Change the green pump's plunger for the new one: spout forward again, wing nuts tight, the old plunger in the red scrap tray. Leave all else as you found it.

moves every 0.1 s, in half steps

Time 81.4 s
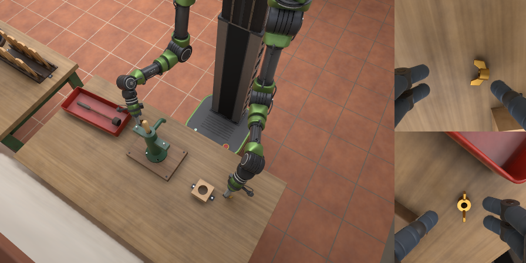C563 R418806429500600500475500597050t500466646i512533647m488533647e473762508 L537805335500600501426500433068t500543645i512458647m488459646e569759431

hold
hold
hold
L504510505
L506522508
L508528509
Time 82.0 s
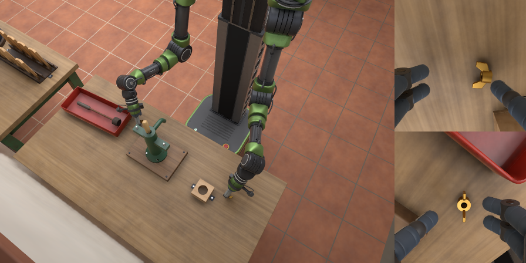C563 R418806429500600500475500597050t500466646i512533647m488533647e473762508 L538807336500600500426500432068t500543645i512458647m488459646e569759432

L505526506
L501516504
hold
L497502500
L493502495
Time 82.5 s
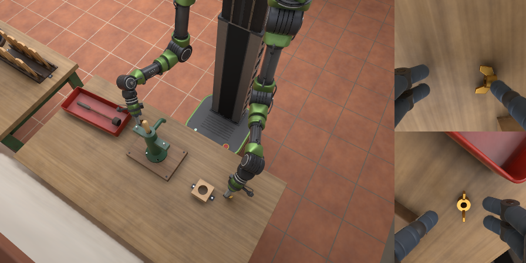C563 R418806429500600500475500597050t500466646i512533647m488533647e473762508 L538810336500600500426500433068t500543645i512458647m488459646e569759432

L491502492
R500498500 L489502491t500501501
L489504491
L489506491t500500501
L491508492
